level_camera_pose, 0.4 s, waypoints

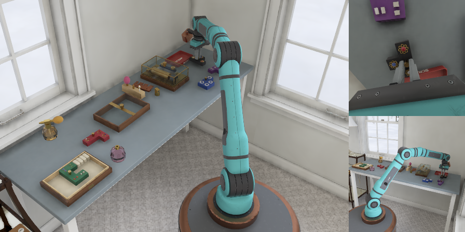R 169 1139 2086, 0 100 0, -68 0 -74, 13. Base. Camera 1956, 1 61 79, 100 -2 0
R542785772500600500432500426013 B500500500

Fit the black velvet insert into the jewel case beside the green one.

R537759762500600500432500426000 B500499500
